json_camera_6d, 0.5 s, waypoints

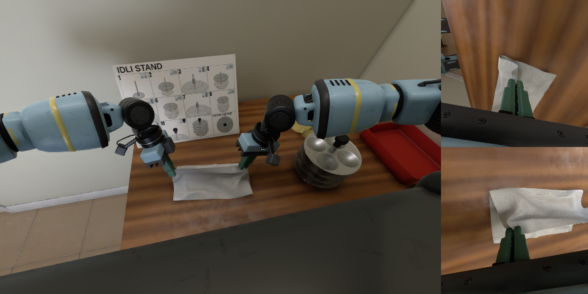R 74 58 554, -32 67 67, -90 1 -44, 2. L -153 77 542, 26 77 58, -6 -59 81, 2. Base. Camera 563, 0 -60 -80
{"right": {"position": [0.074, 0.058, 0.554], "rotation": [0.304, 0.747, -0.592, -0.897, 0.015, -0.443], "gripper": 0.002}, "left": {"position": [-0.153, 0.077, 0.542], "rotation": [-0.964, 0.244, 0.105, -0.061, -0.587, 0.808], "gripper": 0.002}, "base": [0.000, 0.000, 0.000]}

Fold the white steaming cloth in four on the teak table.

{"right": {"position": [0.075, 0.060, 0.601], "rotation": [0.185, 0.745, -0.641, -0.929, -0.080, -0.361], "gripper": 0.006}, "left": {"position": [-0.156, 0.073, 0.591], "rotation": [-0.964, 0.237, 0.119, -0.013, -0.489, 0.872], "gripper": 0.000}, "base": [0.000, 0.000, 0.000]}
